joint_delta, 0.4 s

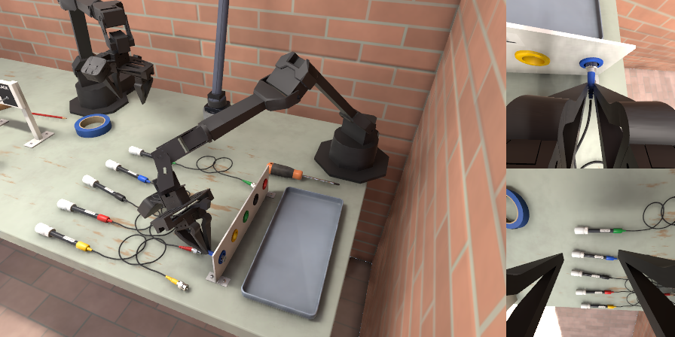R joints 58 20 66 0 99 56, 291 -93 205, -5 -7 -100, -4 100 -7, 66. L joints 37 46 59 -37 84 -47, 551 251 55, 28 55 -79, 96 -10 27, 7. Camera 935 519 628, -72 -30 -62, -38 92 0

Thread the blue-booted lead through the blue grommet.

L479502494507517513495
